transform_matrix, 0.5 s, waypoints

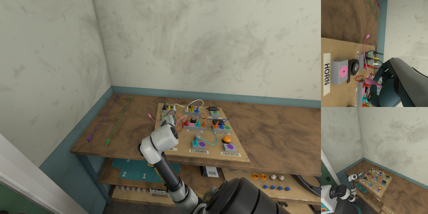R 355 -407 105, -10 -74 -67, 98 -17 4, 1, tips 18 34 106, 19 56 107, 7 45 62, -10 43 56, -22 42 51. Base. Head -41 34. Camera 89 -61 561, 59 -54 -60, -65 -76 4
matrix: 0.146 0.984 -0.100 0.355 0.656 -0.172 -0.735 -0.407 -0.741 0.042 -0.670 0.105; gripper: 0.001; thumb: 0.018 0.034 0.106; index: 0.019 0.056 0.107; middle: 0.007 0.045 0.062; ring: -0.010 0.043 0.056; little: -0.022 0.042 0.051
base: 0.000 0.000 0.000
head: -0.712 0.588

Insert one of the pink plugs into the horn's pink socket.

matrix: 0.082 0.996 -0.044 0.362 0.665 -0.087 -0.741 -0.406 -0.742 0.032 -0.670 0.066; gripper: 0.000; thumb: 0.019 0.038 0.104; index: 0.020 0.050 0.104; middle: 0.007 0.045 0.063; little: -0.021 0.041 0.051
